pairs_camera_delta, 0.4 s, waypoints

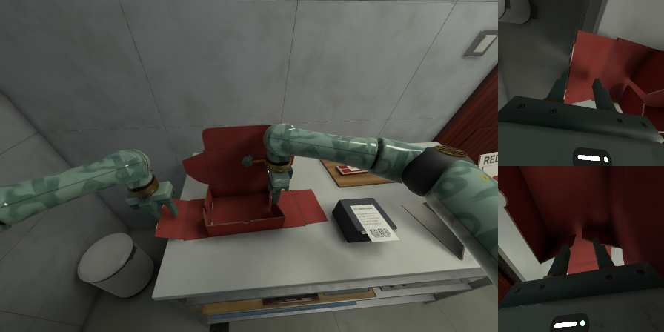R 79 91 553, 0 75 66, -13 -66 74, 43. L -265 154 540, 11 74 66, 98 -18 4, 46. Base. Head -4 41. Camera 1316, 0 -75 -66

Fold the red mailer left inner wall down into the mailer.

R: position x=+2 y=+12 z=+9 rotation rx=-1.2 ry=+0.0 rz=-0.3 grip=+2 | L: position x=+47 y=-34 z=-18 rotation rx=+0.9 ry=+2.6 rz=-3.1 grip=-2
